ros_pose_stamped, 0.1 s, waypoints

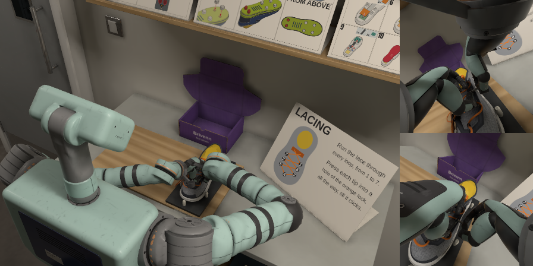R 494 -38 93, -10 35 -93, 99 0 -10, 0, tips 15 33 90, 16 44 92, 6 38 55. L 494 -13 101, 33 -26 -91, -94 -8 -32, 5, tips 15 -27 91, 15 -51 92, 5 -37 62. Base. Camera -366 -492 1150, 66 37 -65, 49 -87 0
right_pose: {position: {x: 0.4936, y: -0.0376, z: 0.0935}, orientation: {x: -0.701, y: -0.690, z: -0.088, w: 0.160}}
right_gripper: {position: 0.0000}
right_thumb: {thumb_x: 0.0145, thumb_y: 0.0327, thumb_z: 0.0905}
right_index: {index_x: 0.0158, index_y: 0.0444, index_z: 0.0915}
right_middle: {middle_x: 0.0055, middle_y: 0.0375, middle_z: 0.0554}
left_pose: {position: {x: 0.4937, y: -0.0132, z: 0.1008}, orientation: {x: -0.705, y: 0.677, z: -0.213, w: 0.021}}
left_gripper: {position: 0.0046}
left_thumb: {thumb_x: 0.0152, thumb_y: -0.0268, thumb_z: 0.0906}
left_index: {index_x: 0.0149, index_y: -0.0512, index_z: 0.0919}
left_middle: {middle_x: 0.0049, middle_y: -0.0369, middle_z: 0.0621}
base: {forward: 0.0000, left: 0.0000, turn_left: 0.000}

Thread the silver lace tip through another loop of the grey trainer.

right_pose: {position: {x: 0.4968, y: -0.0539, z: 0.0949}, orientation: {x: -0.688, y: -0.711, z: -0.061, w: 0.134}}
right_thumb: {thumb_x: 0.0153, thumb_y: 0.0362, thumb_z: 0.0890}
right_index: {index_x: 0.0158, index_y: 0.0422, index_z: 0.0903}
right_middle: {middle_x: 0.0055, middle_y: 0.0376, middle_z: 0.0556}
left_pose: {position: {x: 0.4934, y: -0.0103, z: 0.1175}, orientation: {x: -0.706, y: 0.674, z: -0.214, w: 0.026}}
left_gripper: {position: 0.0045}
left_thumb: {thumb_x: 0.0153, thumb_y: -0.0278, thumb_z: 0.0906}
left_index: {index_x: 0.0147, index_y: -0.0516, index_z: 0.0916}
left_middle: {middle_x: 0.0048, middle_y: -0.0370, middle_z: 0.0624}
base: {forward: 0.0002, left: -0.0010, turn_left: 0.001}
